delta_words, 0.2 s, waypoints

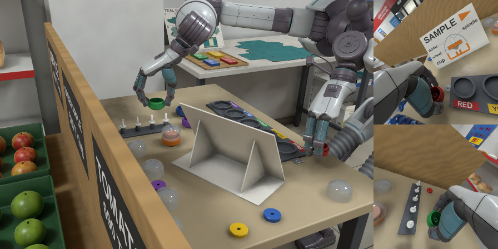R -92 406 1043, -1 100 0, -100 -1 1, 48, tips 21 23 153, 30 92 154, 5 92 154. L 339 425 789, 1 100 0, 55 0 84, 48, tips 22 -23 153, 30 -92 155, 6 -92 154. Base. Camera 477, 1 43 90, 100 -1 0

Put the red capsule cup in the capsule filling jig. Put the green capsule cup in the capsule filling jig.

R right 43 up 6 away 5 ccw 6 close 15t501514498i500490498m500495499 L left 8 up 4 away 7 tipaway 1 cw 9 tipleft 1 close 15t501486498i500509499m500506499 B500500500
